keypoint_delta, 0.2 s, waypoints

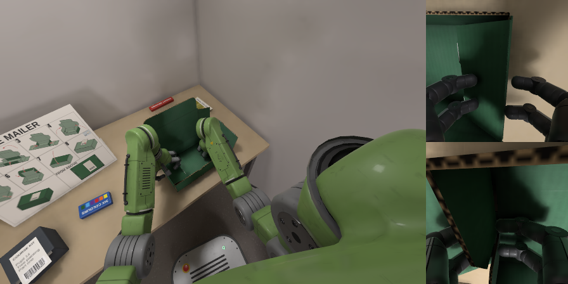R -15 709 472, 1 96 27, -80 17 -58, 0, tips 18 -10 127, 18 6 125, -18 8 127, -18 -8 126. L -199 654 328, 7 99 9, -78 11 -62, 41, tips 18 25 131, 18 -33 133, -18 -32 133, -18 18 120. Base. Camera 715, 0 81 59, 100 0 0

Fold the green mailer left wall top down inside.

R500506499501499499501499499t500509494i500489494m500487493r500515489 L504524505491497488483507480t500493499i500503499m500503499r500505510 B500500500
